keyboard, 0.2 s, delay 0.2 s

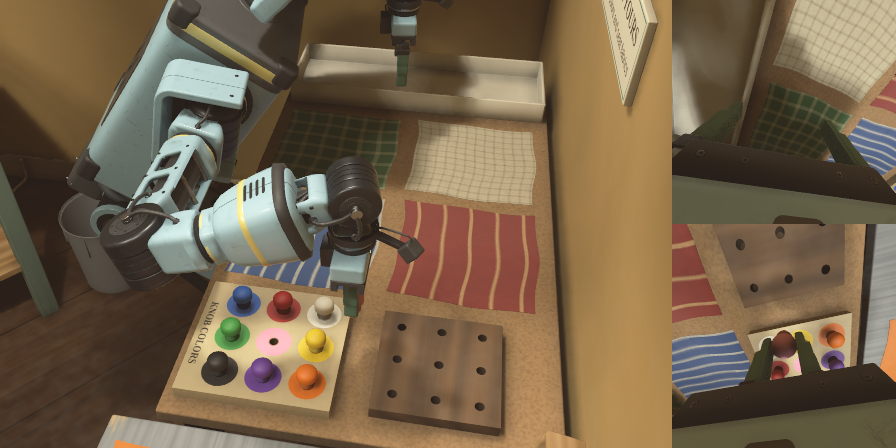R 20 809 720, 1 100 0, -18 1 -98, 31. L 127 767 1325, 0 100 0, -3 0 -100, 110. Base. Camera 1730, -1 67 74, 100 1 0

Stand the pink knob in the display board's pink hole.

R> a40 s1 x5
